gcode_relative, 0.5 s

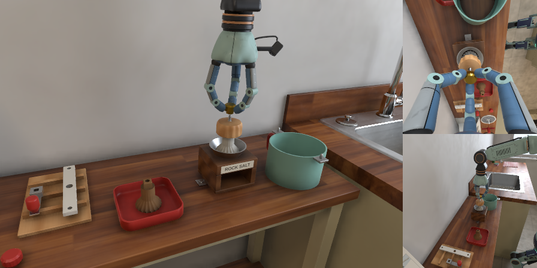R 462 -53 185, 0 1 -100, -73 68 1, 20, tips 0 -16 146, 16 9 146, -17 10 146. Base. Camera -8 287 381, 79 -45 -42, -49 -87 3

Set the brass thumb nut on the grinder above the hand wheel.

G91 G1 X0.0 Y-1.1 Z-7.0 A0.0 B0.0 C0.0 S5.0
